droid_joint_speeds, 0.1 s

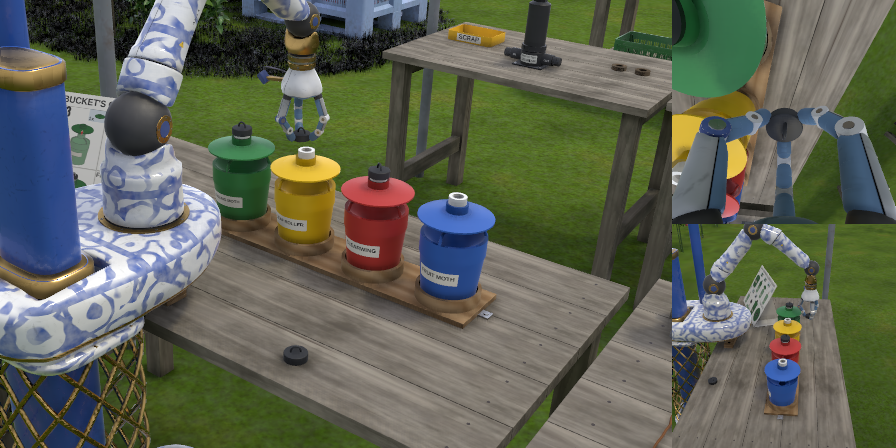R joints -12 32 -12 97 8 51 12, 547 21 207, 1 -1 -100, 97 -26 2, 36, tips 0 -25 146, 23 13 146, -23 13 146. Torso joints 583. Base. Camera -896 -1062 875, 74 50 -44, 58 -82 4

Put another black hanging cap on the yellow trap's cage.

[0.17, -0.53, -0.09, 0.51, -0.09, 0.01, -0.25, 0.85, 0.000, -0.010, 0.005, 0.006, 0.011, 0.006, -0.015, -0.007, 0.005, 0.000, 0.000, 0.000, 0.00]
